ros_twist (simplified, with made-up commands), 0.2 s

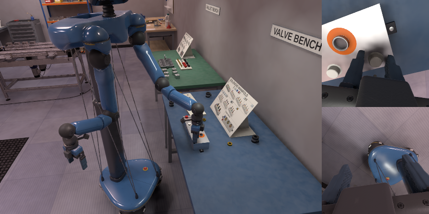R 44 -514 114, 0 0 -100, -99 12 0, 94. L 584 -47 73, 0 0 -100, 0 -100 0, 40. Base. Camera 798 -1105 959, -33 79 -52, 93 37 -3

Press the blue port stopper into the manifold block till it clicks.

right_twist: {linear: {x: 0.000, y: 0.000, z: 0.000}, angular: {x: 0.00, y: 0.00, z: 0.00}}
right_gripper: {position: 0.094}
left_twist: {linear: {x: 0.000, y: 0.000, z: 0.000}, angular: {x: 0.00, y: 0.00, z: 0.00}}
left_gripper: {position: 0.040}
cmd_vel: {linear: {x: 0.000, y: 0.000}, angular: {z: 0.00}}
